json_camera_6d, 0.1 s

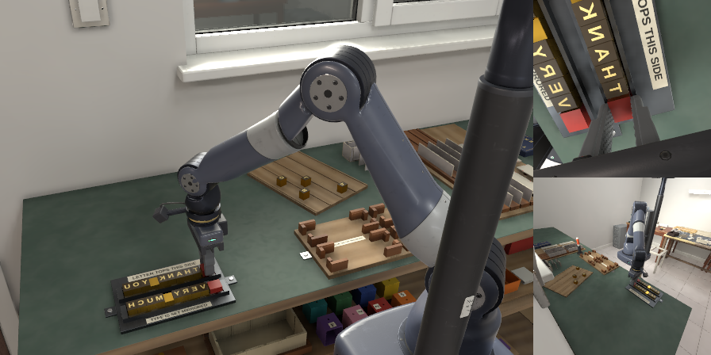R -127 187 1051, -1 86 51, -38 -47 80, 23. Base. Camera 728, 1 -86 -50
{"arm": {"position": [-0.127, 0.187, 1.051], "rotation": [-0.925, 0.187, -0.332, -0.381, -0.469, 0.797], "gripper": 0.023}, "base": [0.000, 0.000, 0.000]}

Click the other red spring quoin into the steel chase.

{"arm": {"position": [-0.127, 0.195, 1.056], "rotation": [-0.924, 0.187, -0.332, -0.381, -0.469, 0.797], "gripper": 0.000}, "base": [0.000, 0.000, 0.000]}
